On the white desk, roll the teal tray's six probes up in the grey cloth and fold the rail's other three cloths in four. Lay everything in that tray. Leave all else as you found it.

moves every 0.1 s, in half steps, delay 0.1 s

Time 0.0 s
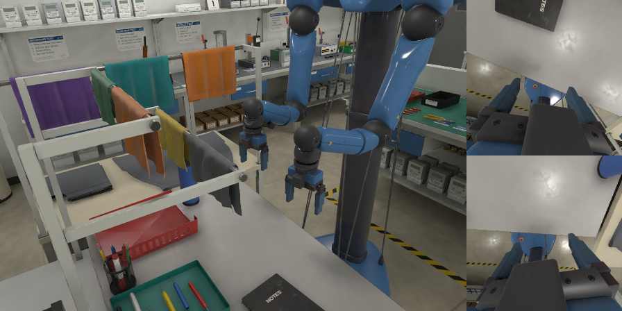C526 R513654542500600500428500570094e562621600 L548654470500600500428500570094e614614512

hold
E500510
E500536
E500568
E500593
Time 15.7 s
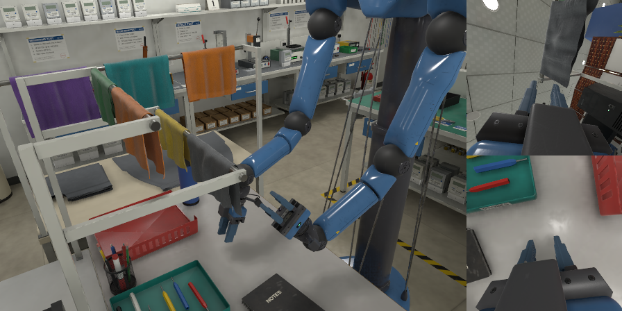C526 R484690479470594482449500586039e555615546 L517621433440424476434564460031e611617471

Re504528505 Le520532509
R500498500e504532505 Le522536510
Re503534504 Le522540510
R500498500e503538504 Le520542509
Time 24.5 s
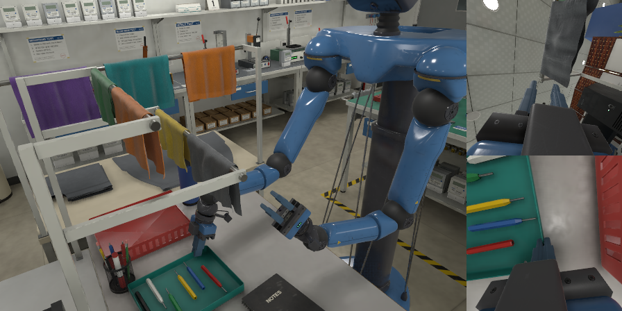C526 R459704476472594480442500581003e536653538 L517621433440424476434564460031e626671478

R524502527
R525502525
R527502526
R528502527
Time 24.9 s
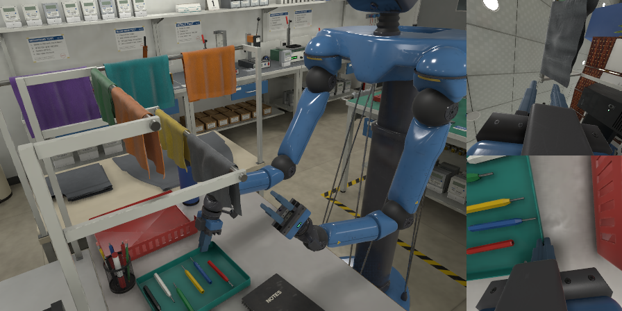C526 R464704482472594480442500581003e541658542 L517621433440424476434564460031e626671478

R527502526
R518502517
hold
hold
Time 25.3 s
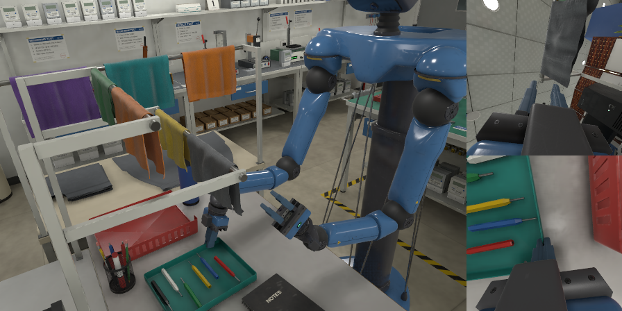C526 R468704486472594480442500581003e546662546 L517621433440424476434564460031e626671478

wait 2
R499504502e502492501 L500502500e500492500
Re502484501 Le500482500
Re503478502 Le500476500
Re503474502 Le498472499
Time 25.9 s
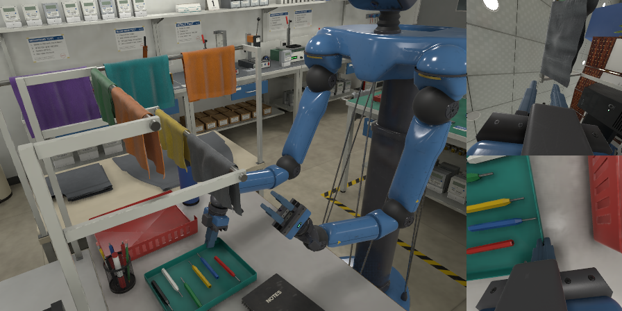C526 R468704486472594480442500581003e547660547 L518621433440424476434564460031e626669478

Re503468502 Le498466499
R500504500e503464502 Le498462499
Re502462501 Le497460498
Re502462501 Le495460497
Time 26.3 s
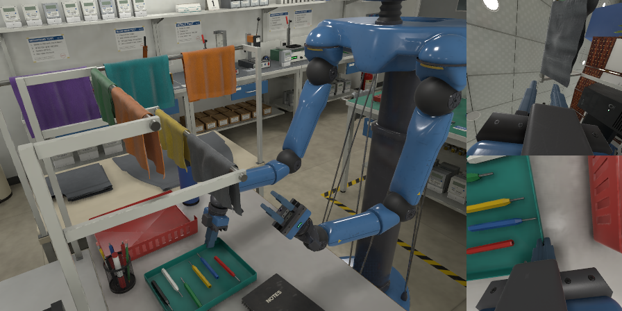C526 R468704486472594480442500581003e547653547 L518621433440423476434564460031e626662478

Re502464501 Le495462497
Re500468500 L498500499e495466497
R500502500e500474500 Le495472497
Re500480500 Le495480497
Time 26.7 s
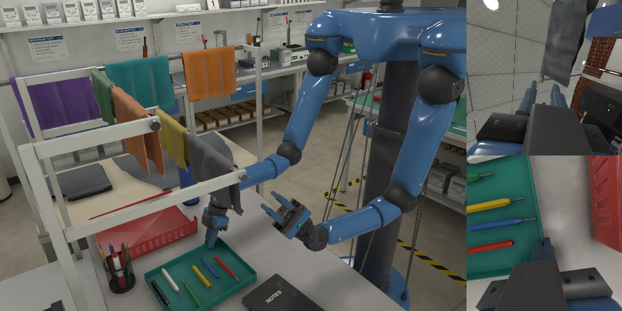C526 R468704486472594480442500581003e547645547 L518621433440424476434564460031e626654477

L498498499
hold
hold
hold
